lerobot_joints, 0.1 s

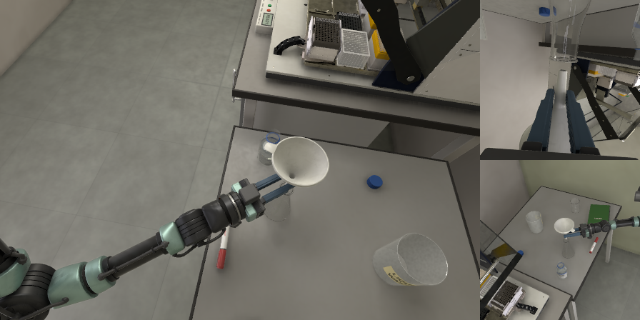R joints 81 36 -99 103 50 -5 -14, 619 41 200, 91 42 0, -42 91 0, 18. Torso joints 586. Camera 456 -203 713, 8 50 -86, 100 -7 5
{"j1.pos": 81.5, "j2.pos": 35.8, "j3.pos": -99.4, "j4.pos": 102.6, "j5.pos": 49.7, "j6.pos": -5.1, "j7.pos": -14.4, "grip.pos": 22, "t1.pos": 586.4}

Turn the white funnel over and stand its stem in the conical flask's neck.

{"j1.pos": 81.1, "j2.pos": 36.7, "j3.pos": -100.9, "j4.pos": 101.0, "j5.pos": 50.1, "j6.pos": -2.6, "j7.pos": -14.2, "grip.pos": 15, "t1.pos": 586.4}
